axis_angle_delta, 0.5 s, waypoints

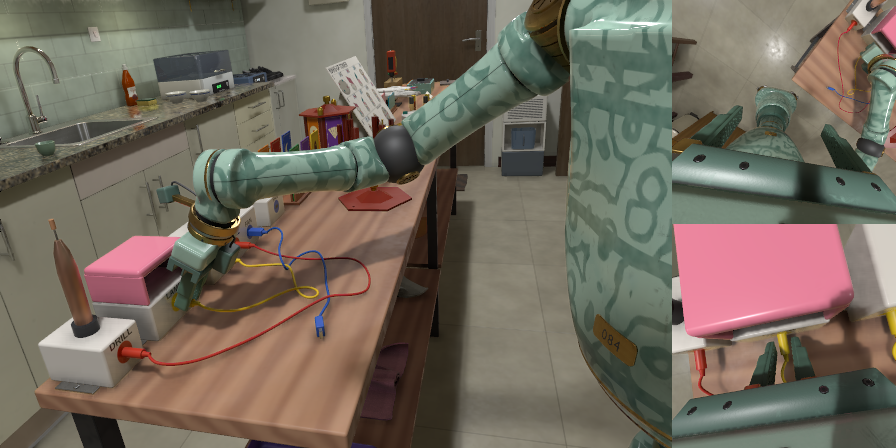R 604 -323 43, 44 -18 -88, -39 -92 0, 21. L 412 -5 437, 0 0 -100, 0 -100 0, 110. Base. Camera 444 367 406, -10 -92 -37, -99 14 -9

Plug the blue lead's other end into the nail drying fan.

right position: -2.5 1.1 4.6; rotation: 0.02 0.15 0.99 3.6
left position: 0.0 0.0 0.0
